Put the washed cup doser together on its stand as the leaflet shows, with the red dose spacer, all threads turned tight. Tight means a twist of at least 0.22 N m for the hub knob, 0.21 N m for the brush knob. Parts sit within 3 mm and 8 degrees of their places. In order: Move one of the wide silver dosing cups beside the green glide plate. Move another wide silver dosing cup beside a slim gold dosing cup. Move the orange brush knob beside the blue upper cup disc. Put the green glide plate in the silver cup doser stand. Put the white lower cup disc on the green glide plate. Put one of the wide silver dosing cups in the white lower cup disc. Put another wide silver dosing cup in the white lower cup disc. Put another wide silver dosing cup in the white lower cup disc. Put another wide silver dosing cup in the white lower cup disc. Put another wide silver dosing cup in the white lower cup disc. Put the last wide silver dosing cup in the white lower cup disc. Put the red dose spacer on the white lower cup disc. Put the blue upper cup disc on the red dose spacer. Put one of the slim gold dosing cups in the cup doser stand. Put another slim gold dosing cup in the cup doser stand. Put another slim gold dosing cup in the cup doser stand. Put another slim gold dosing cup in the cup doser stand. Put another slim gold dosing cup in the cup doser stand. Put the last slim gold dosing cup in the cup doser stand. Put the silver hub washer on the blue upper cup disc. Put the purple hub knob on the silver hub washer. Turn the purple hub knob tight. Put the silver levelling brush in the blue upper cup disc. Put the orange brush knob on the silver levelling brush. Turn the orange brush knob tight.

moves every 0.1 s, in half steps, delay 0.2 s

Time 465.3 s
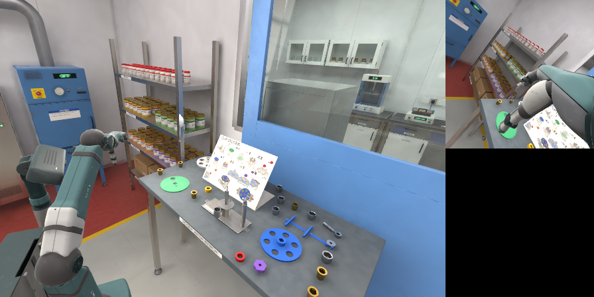C523 R392599460495588548499452588096t515488623i521606624m504606625e402628345

hold
R500496500
R500490500e500490500
R500480500e501478498
R500470500e499468497
R500460500e500462500
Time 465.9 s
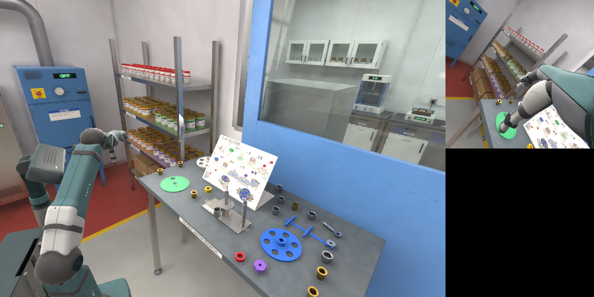C523 R392598460495588548499452588096t515488623i521606624m504606625e402627345

R500452500e500458504
R500448500e500456509
R500452500e500458504
R500458500e500458500
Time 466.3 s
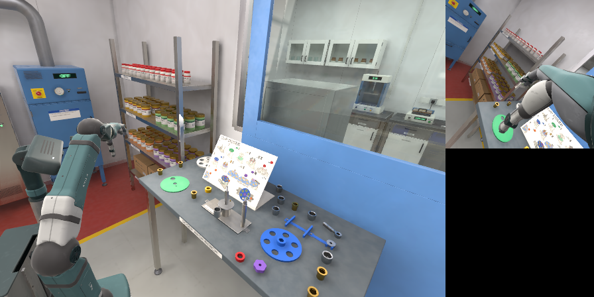C523 R392588459495588548499452588096t515488623i521606624m504606625e402619345

R501460498e501458498
R500458500e500458500
R500460500e501458498
R500458500e500458500
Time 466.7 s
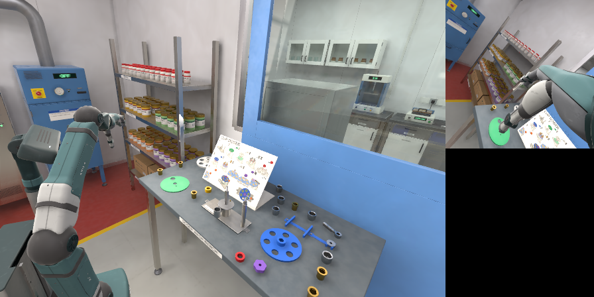C523 R392579459495588548499452588096t515488623i521606624m504606625e402610346

R501456498e499458502
R500458500e500458500
R500458500e500458500
R500460500e501458498
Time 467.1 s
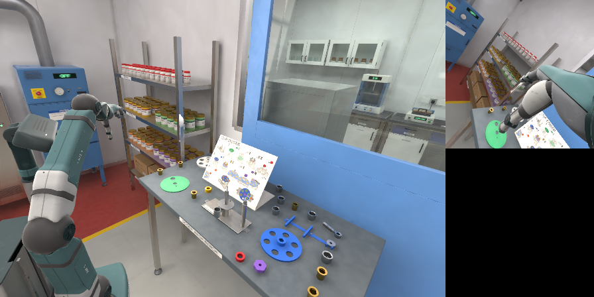C523 R392570459495588548499452588096t515488623i521606624m504606625e402601346

R500460500e501458498
R500458500e501458498
R500458500e500458500
R500458500e500458500
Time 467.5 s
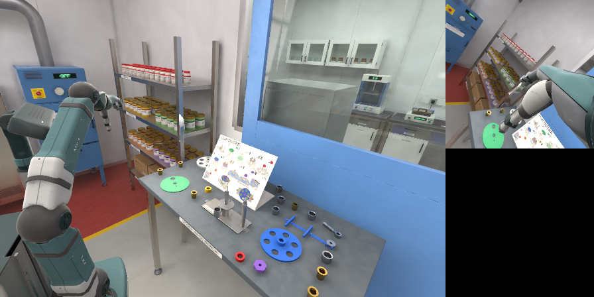C523 R392560460495588548499452588096t515488623i521606624m504606625e402590346

R500458500e500458500
R500458500e500458500
R500458500e501458498
R500460500e499458497
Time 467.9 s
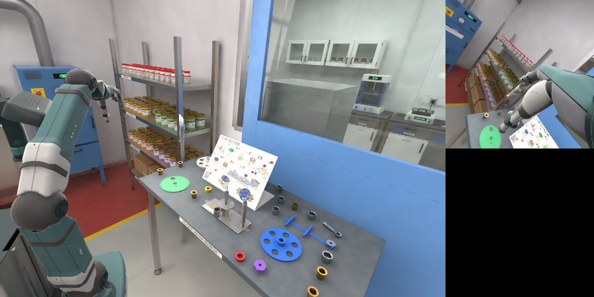C523 R392551460495588548499452588096t515488623i521606624m504606625e402581346

R501464498e501460494
R501474498e500464491
R500484500e501476494
hold
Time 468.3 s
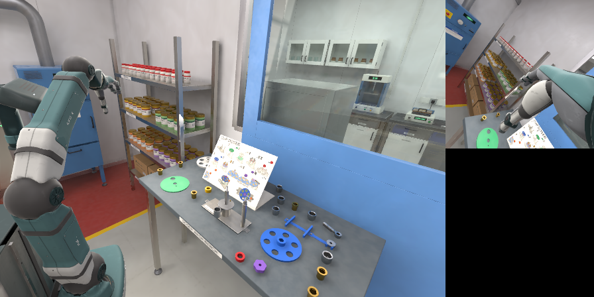C523 R392544459495588548499452588096t515488623i521606624m504606625e402573345

hold
hold
hold
R500496500
R500492500e500494500
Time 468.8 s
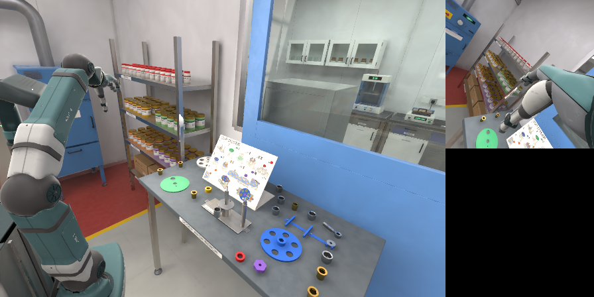C523 R392543460495588548499452588096t515488623i521606624m504606625e402572345

R500484500e500484500
R501472498e501472498
R501462498e500462500
R500454500e499458502
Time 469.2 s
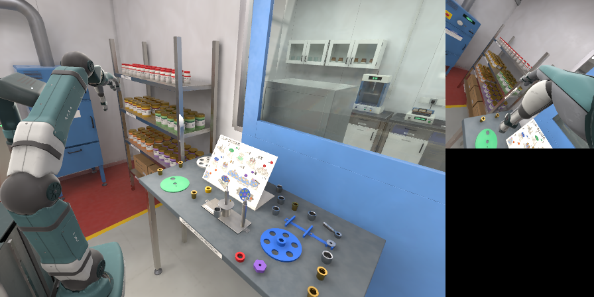C523 R392540460495588548499452588096t515488623i521606624m504606625e402569345

R500448500e500456509
R500450500e498456508
R500454500e501458503
R500458500e500458500
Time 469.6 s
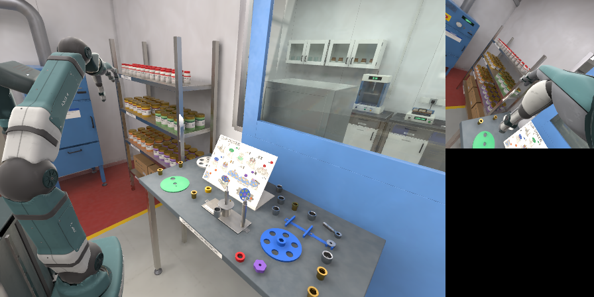C523 R392532459495588548499452588096t515488623i521606624m504606625e402562346

R500458500e500458500
R500458500e500458500
R500460500e501458498
R500458500e500458500
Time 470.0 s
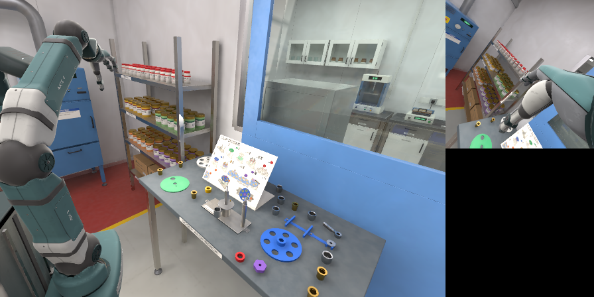C523 R392522459495588548499452588096t515488623i521606624m504606625e402553346

R500458500e500458500
R500458500e500458500
R500460500e501458498
R501458498e501458498
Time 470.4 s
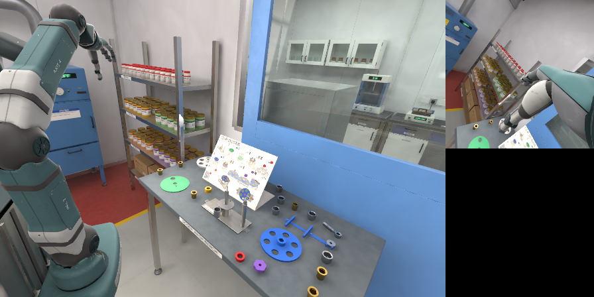C523 R392512460495588548499452588096t515488623i521606624m504606625e402541346

R500458500e500458500
R500458500e500458500
R500456500e500458500
R500456500e500458500
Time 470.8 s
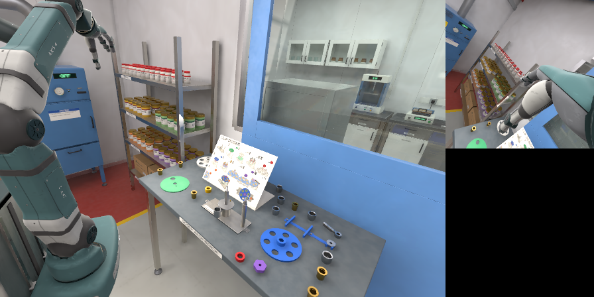C523 R392503459495588548499452588096t515488623i521606624m504606625e402532346

R500458500e500458500
R500460500e500458500
R500460500e501458498
R501464498e500458496
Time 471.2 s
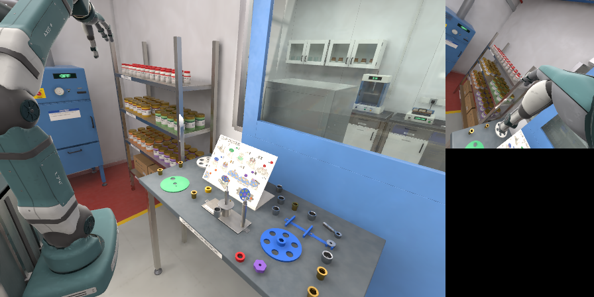C523 R392494460495588548499452588096t515488623i521606624m504606625e402523346

R501470498e501460489
R500480500e501472494
R500490500
hold
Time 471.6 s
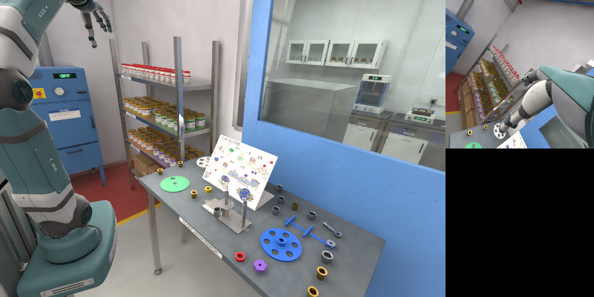C523 R392487459495588548499452588096t515488623i521606624m504606625e402515345

hold
hold
R508504520498502499500
R520514536497506501500
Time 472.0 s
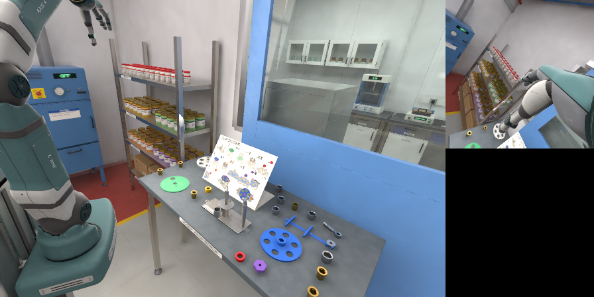C523 R392487459495588548499452588096t515488623i521606624m504606625e402515345

R551532537493516501500
R583546526488524501500
R604552518488530501500
R617556516488532503500
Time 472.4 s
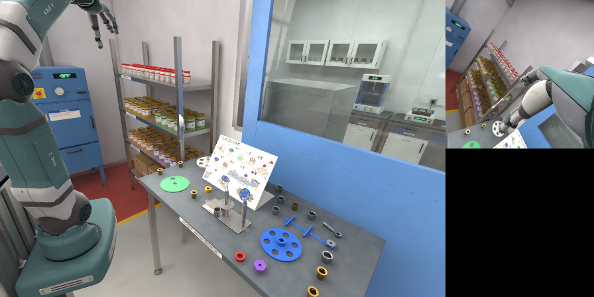C523 R400491466498590544507456589096t515488623i521606624m504606625e400515349

R625558502488534503500
R630558482486534502500
R629554462488536503500
R628554454487536505500
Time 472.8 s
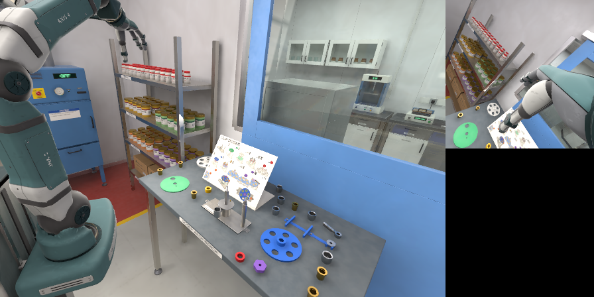C523 R423504467505593535528465589096t515488623i521606624m504606625e398515350

R628556450487536505500
R628556446488536506500
R623556437488536506500
R620556429488536507500
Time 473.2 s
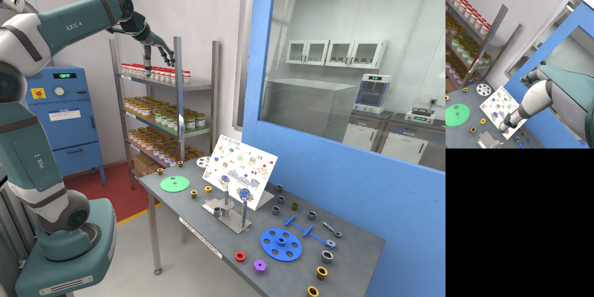C523 R448516458508596525552475582096t515488623i521606624m504606625e395515351

R615558422489536508500
R608560416489536508500
R601562408489536508500
R594564401490536511500
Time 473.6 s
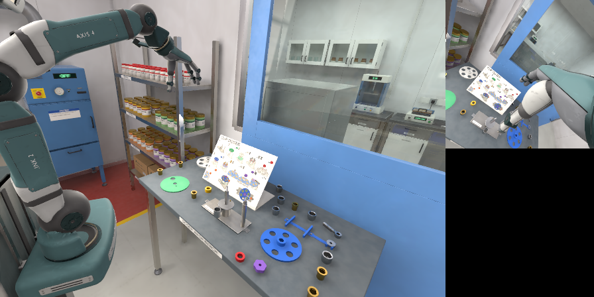C523 R469526446507598517570483569096t515488623i521606624m504606625e394514353

R586568394490534513500
R579570394490534513500
R583572400491532514500
R594574410491530514500
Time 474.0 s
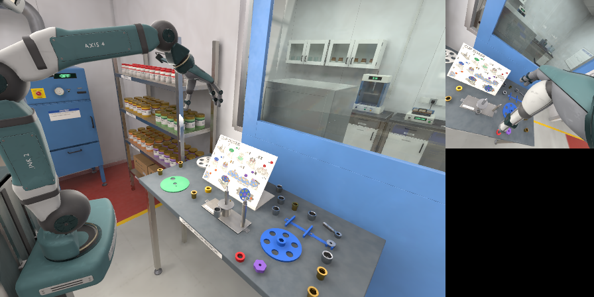C523 R487540428502600509586494550096t515488623i521606624m504606625e393514356

R608574423492528516500
R618572434493526514500
R620570439494522513500
R619568441496520514500
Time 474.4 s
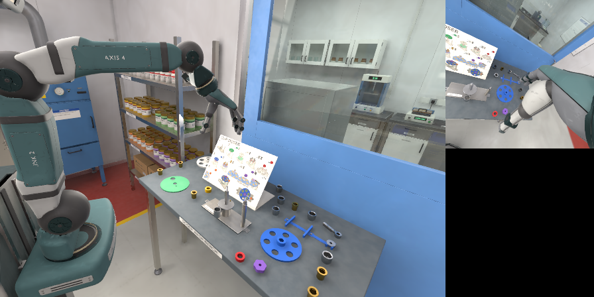C523 R508557409490599504596508527096t515488623i521606624m504606625e407514364

R619568441496520514500
R619570441498518514500
R616570442498516514500
R615570444498516514500
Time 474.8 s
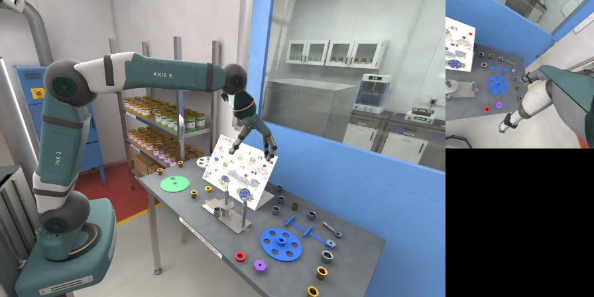C523 R532572398480598503597520513096t515488623i521606624m504606625e432520369

R612568447498514513500
R603562451498512513500
R580548463498508508500
R555534473499506506500
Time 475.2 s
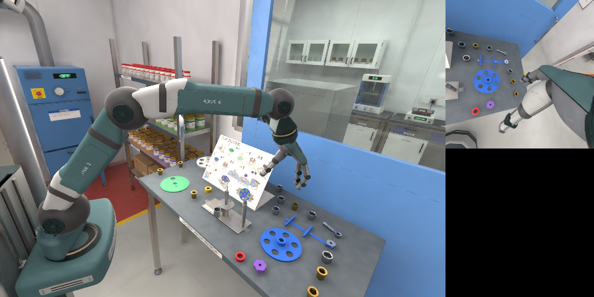C523 R555586387469595504595531502096t515488623i521606624m504606625e459537369

R527516484
hold
R500500500
hold
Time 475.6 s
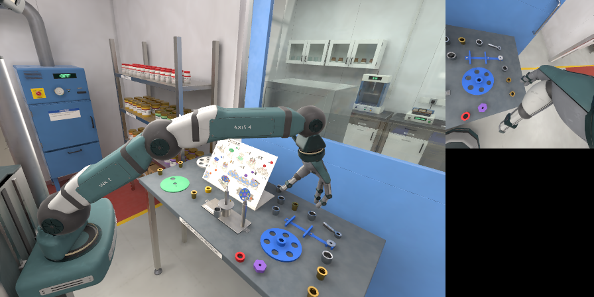C523 R565592382465594505594535498096t515488623i521606624m504606625e468547368

R498500504
R485498522500494500500
R467494546497484501500
R445488578497474501500
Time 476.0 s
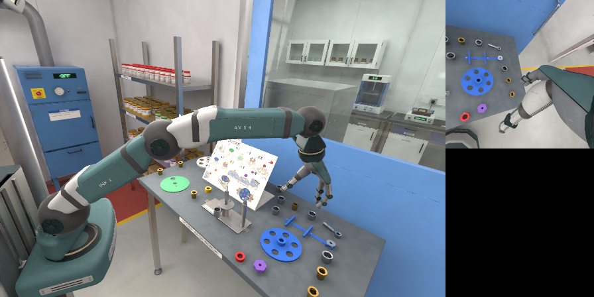C523 R565592383465594505594535498096t515488623i521606624m504606625e467545369

R432486601496468500500
R423486612496464500500
R420486617496462500500
R418484621496460500500
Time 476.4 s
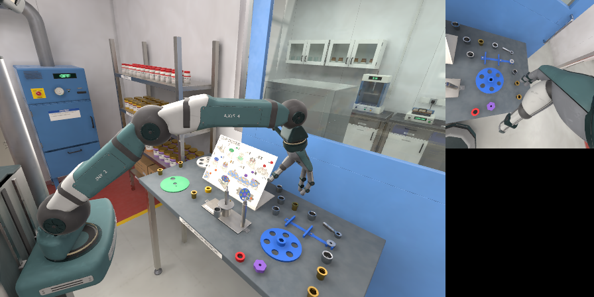C523 R553590400465594495592535516096t515488623i521606624m504606625e457536375

R418484621496460500500
R417486620496460500500
R416486622496458500500
R416486622496458500500
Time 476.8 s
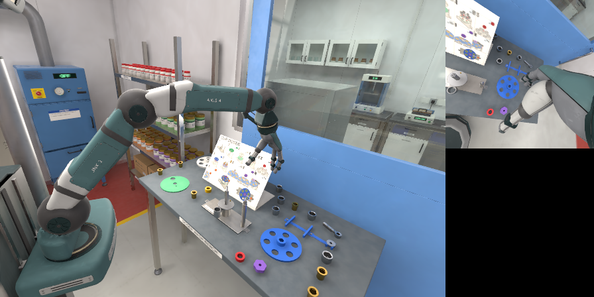C523 R538587421468593484585535539096t515488623i521606624m504606625e449531381

R416486622496458498500
R415486623496458498500
R413484623496458498500
R414486621496458498500
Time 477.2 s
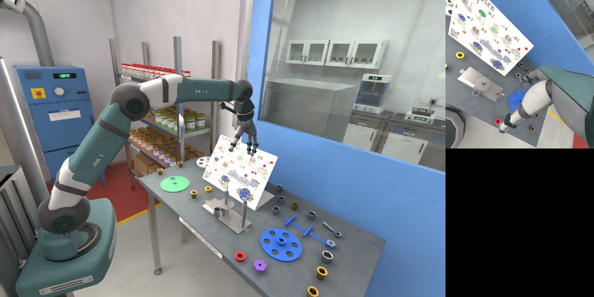C523 R521584445476593472570537562096t515488623i521606624m504606625e442530389

R415486619496458498500
R416488615496462498500
R423488607496464498500
R440492584498472499500
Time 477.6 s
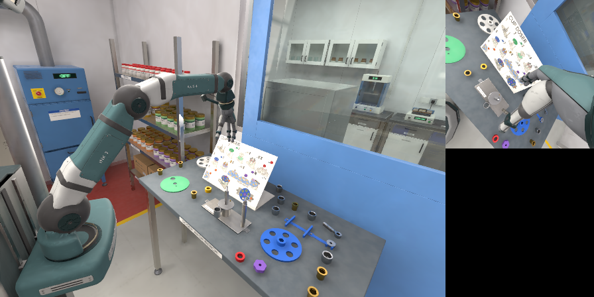C523 R502580473489592463544538581096t515488623i521606624m504606625e438535404

R457494557498482499500
R477496529500492500500
R491498509
R497500501
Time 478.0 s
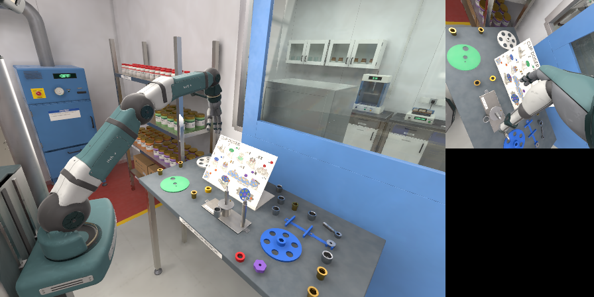C523 R491579489496592460529539587096t515488623i521606624m504606625e438541413

R498500499500500500500
R500500500
R500494500
R500486500e500486500
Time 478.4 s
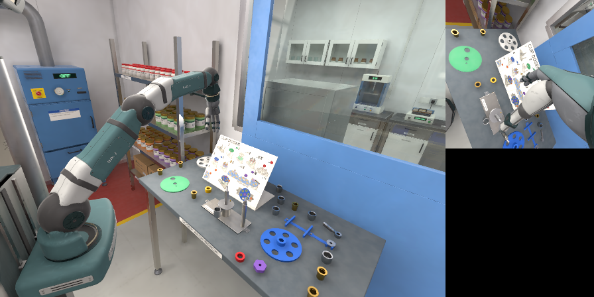C523 R490579489497592460529539587096t515488623i521606624m504606625e437541413

R500476500e499472497
R501468498e499462497
R501460498e500460500
R500452500e502460501
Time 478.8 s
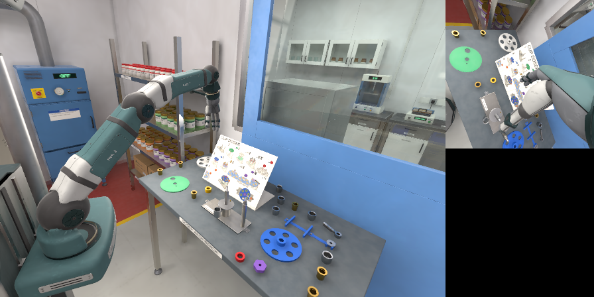C523 R490575489497592460529539587096t515488623i521606624m504606625e437537413

R500448500e503462504
R500452500e501462503
R500456500e500460500
R500458500e500458500
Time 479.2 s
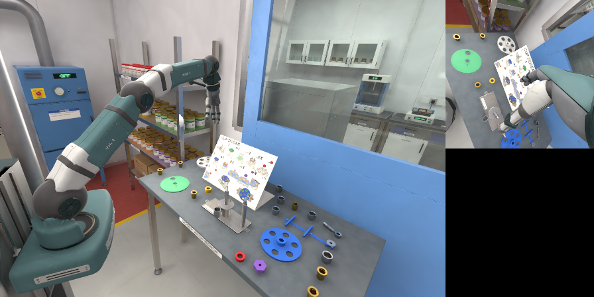C523 R490565489497592460529539587096t515488623i521606624m504606625e438528413

R501458498e500458500
R501460498e500458500
R500458500e500460500
R500458500e500458500
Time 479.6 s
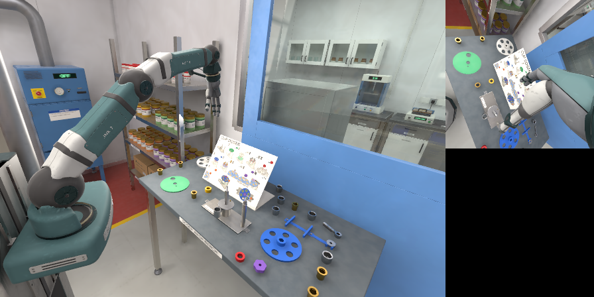C523 R490557489497592460529539587096t515488623i521606624m504606625e438522413

R500456500e500458500
R500458500e500456500
R500458500e500456500
R500456500e500456500
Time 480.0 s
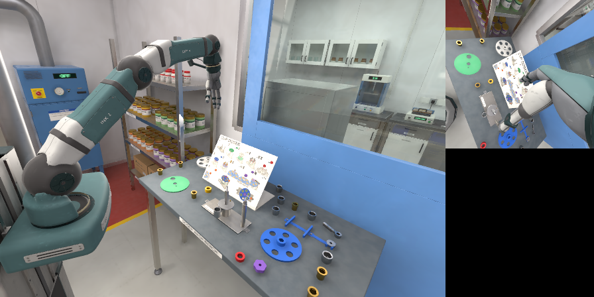C523 R490548489497592460529539587096t515488623i521606624m504606625e438513414

R501454498e500456500
R501458498e499454497
R500458500e500456500
R500456500e500456500
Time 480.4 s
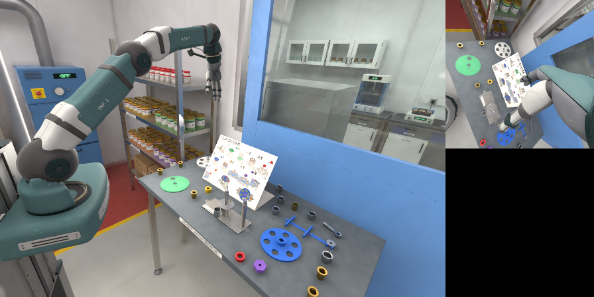C523 R490538489497592460529539587096t515488623i521606624m504606625e438503414

R500456500e500456500
R500456500e500456500
R500456500e500456500
R500458500e498456499
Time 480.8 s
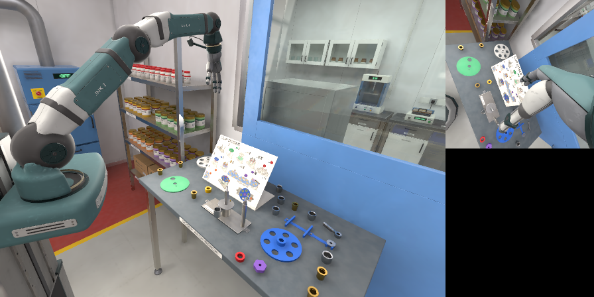C523 R490529489497592460529539587096t515488623i521606624m504606625e438494413

R501458498e498456499
R501460498e499456497
R500466500e497454496
R500476500e497462496
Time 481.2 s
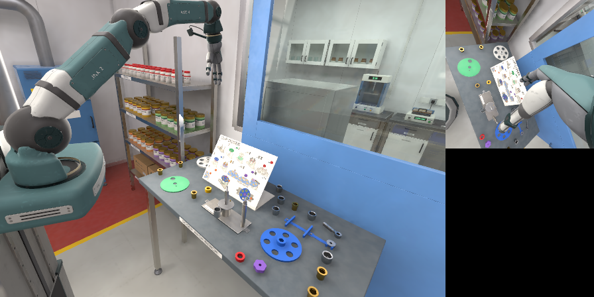C523 R490519489497592460529539587096t515488623i521606624m504606625e438482413

R500488500e499480497
hold
hold
hold
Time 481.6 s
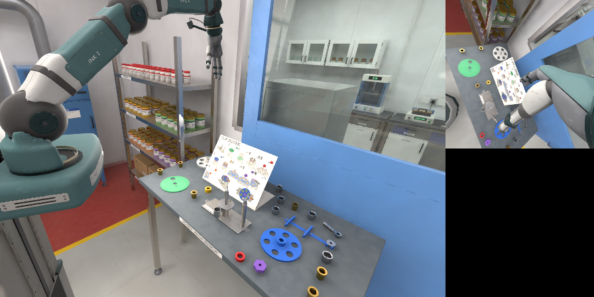C523 R490515489497592460529539587096t515488623i521606624m504606625e437477413

hold
R508510477500504500500
R519526451502510501500
R531540422502518501500
R538552401503524499500
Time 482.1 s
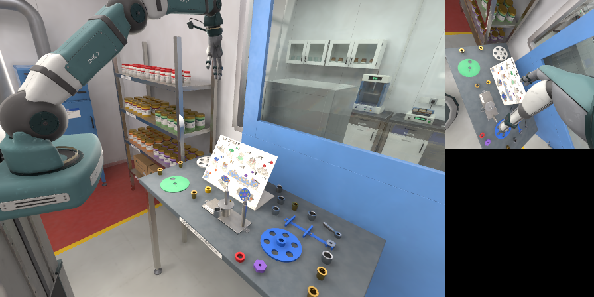C523 R491517486496592460531539587096t515488623i521606624m504606625e436473409

R543560390504528500500
R547564387503530499500
R548564385502532501500
R549564384502532501500
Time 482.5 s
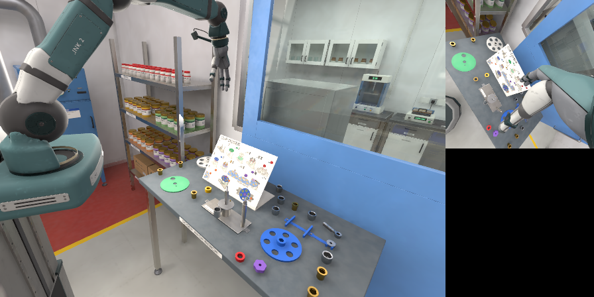C523 R499528466489593464546537581096t515488623i521606624m504606625e433463394

R549566382503532499500
R547568383503532499500
R544574388503530499500
R544580393503528499500
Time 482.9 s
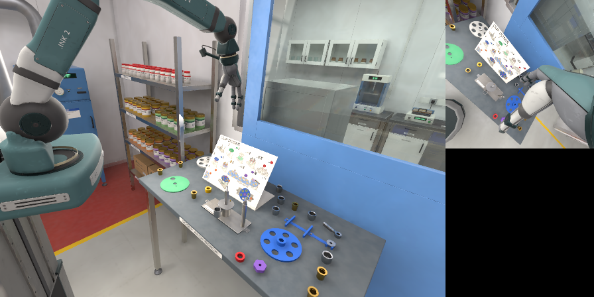C523 R507541445481593469562536570096t515488623i521606624m504606625e434460386

R543592401502528501500
R539600408502526501500
R536610415501522498500
R531614426501518498500
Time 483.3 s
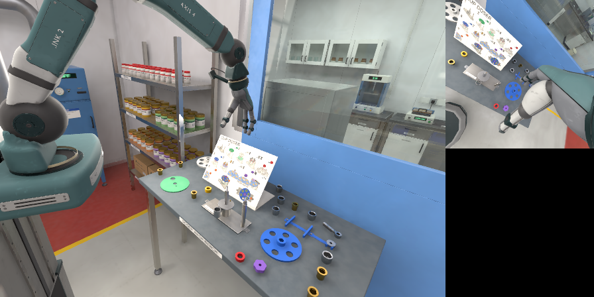C523 R516558423475594475576535555096t515488623i521606624m504606625e438460381

R525614439501516498500
R521610450501512498500
R514590465500508500500
R508562477500504500500
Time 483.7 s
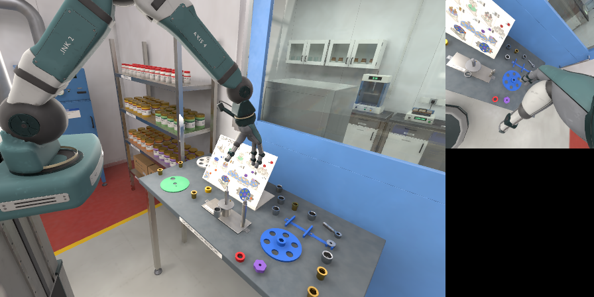C523 R522585407472594480584534542096t515488623i521606624m504606625e453469379

R505532489
hold
hold
hold
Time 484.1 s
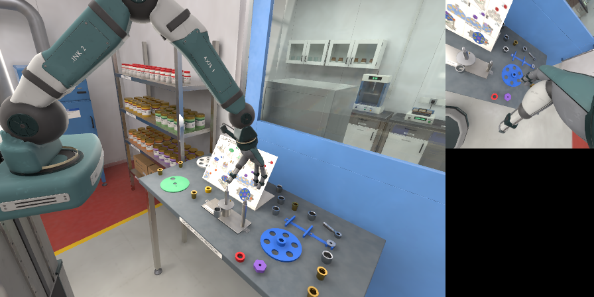C523 R524596403471594481585534540096t515488623i521606624m504606625e457473379

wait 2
Ri499500500m500493500
Ri497500500m500467494
Ri495500500m501445473
Ri495500500m502449457
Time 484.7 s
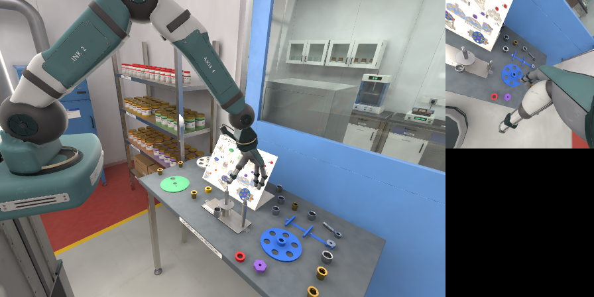C523 R524596402471594481585534540096t515488623i521606624m504605625e457473379

Rm501472461
hold
Rm501497491
Rm501500494
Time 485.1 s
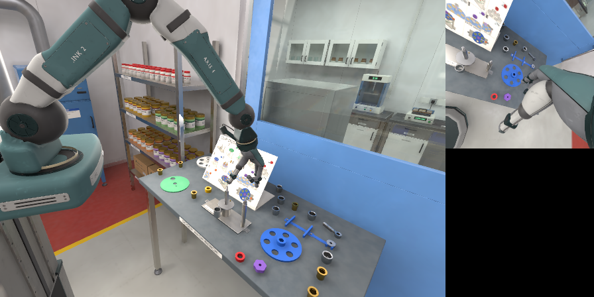C523 R524596402471594481585534540072t515488623i516605624m505545585e457473379

hold
Rm500501498 B501500504
B503500513
B506500523
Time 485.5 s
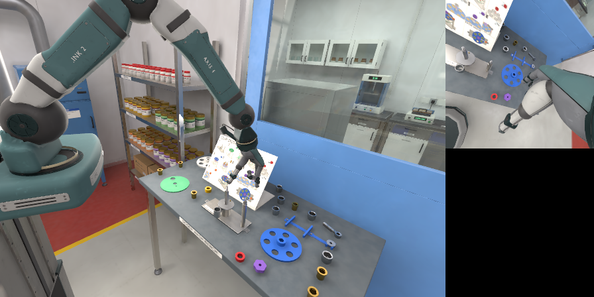C523 R524596403471594481585534540072t515488623i515605624m507544574e457473379

B509500533
R499502502 B511500542
R499500502 B513501551
B515501559
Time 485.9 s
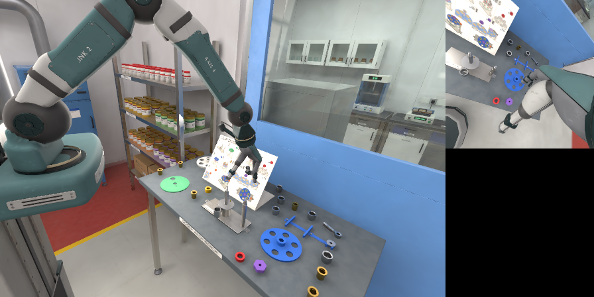C523 R523596414473594479582534546072t515488623i515605624m506544574e458473387

B517501565
B518501570
R499502502 B519501575
B520502580
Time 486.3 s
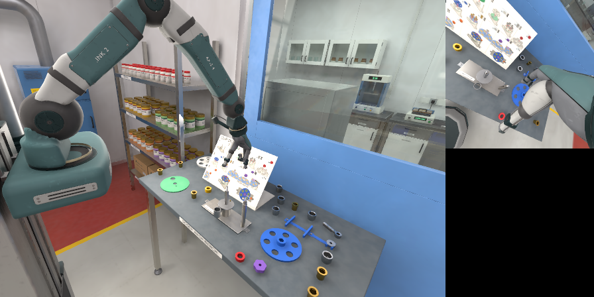C523 R516596440477594474572534560072t515488623i515605624m506544574e457473403

B521502582
B522502582
B522502580
B521502580
